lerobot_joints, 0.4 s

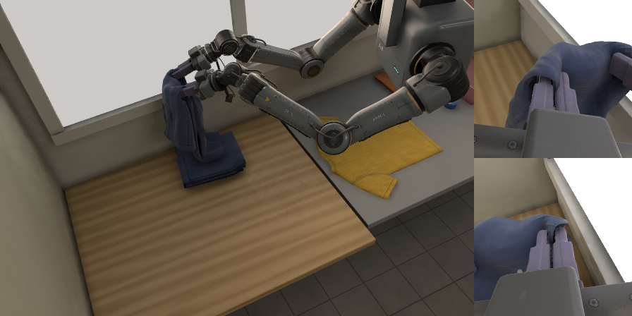R joints 43 -1 -9 83 -1 -58 6, 791 -159 430, 92 9 -39, 10 -99 0, 7. L joints 60 4 -44 71 -19 -49 52, 774 -53 431, 86 -33 -39, -35 -93 0, 6. Torso joints 514. Base. Camera 687 1156 1355, -4 -68 -73, -99 15 -9
{"right_j1.pos": 42.6, "right_j2.pos": -1.1, "right_j3.pos": -8.7, "right_j4.pos": 83.0, "right_j5.pos": -1.3, "right_j6.pos": -58.1, "right_j7.pos": 6.3, "right_grip.pos": 7, "left_j1.pos": 60.1, "left_j2.pos": 4.3, "left_j3.pos": -44.2, "left_j4.pos": 71.0, "left_j5.pos": -19.5, "left_j6.pos": -48.8, "left_j7.pos": 52.2, "left_grip.pos": 7, "t1.pos": 513.6, "forward.pos": 0.0, "left.pos": 0.0, "turn_left.pos": 0.0}

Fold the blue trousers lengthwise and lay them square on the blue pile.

{"right_j1.pos": 44.7, "right_j2.pos": -0.9, "right_j3.pos": -12.1, "right_j4.pos": 73.6, "right_j5.pos": 3.4, "right_j6.pos": -49.6, "right_j7.pos": 6.6, "right_grip.pos": 7, "left_j1.pos": 60.9, "left_j2.pos": 3.7, "left_j3.pos": -45.8, "left_j4.pos": 62.1, "left_j5.pos": -16.0, "left_j6.pos": -39.2, "left_j7.pos": 49.1, "left_grip.pos": 5, "t1.pos": 513.7, "forward.pos": 0.0, "left.pos": 0.1, "turn_left.pos": 0.0}
